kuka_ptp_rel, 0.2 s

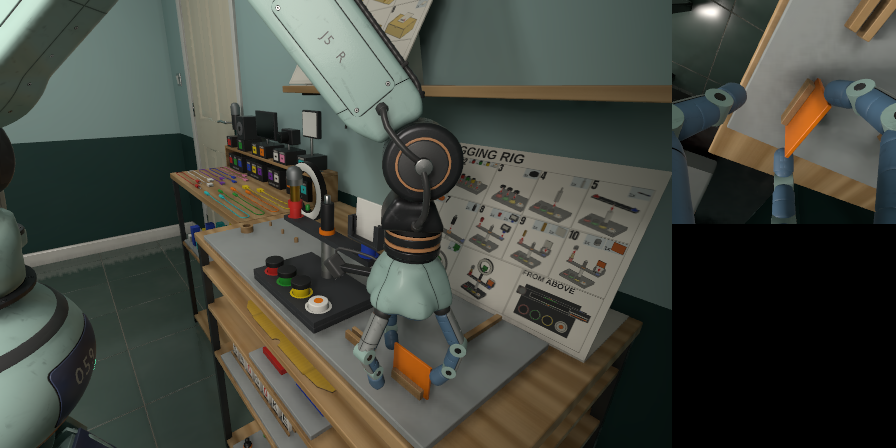R joints 23 36 97 4 40 -44, 471 -204 880, 0 0 -100, 95 31 0, 67, tips 0 -40 146, 37 21 147, -37 21 147. Torso joints 279. Base. Camera 281 -512 1195, 30 89 -35, 95 -32 1

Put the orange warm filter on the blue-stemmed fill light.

GRIP(51.8)
SET_index({index_x -0.9, index_y 0.1, index_z -0.1})
SET_middle({middle_x 1.3, middle_y 0.0, middle_z 0.3})
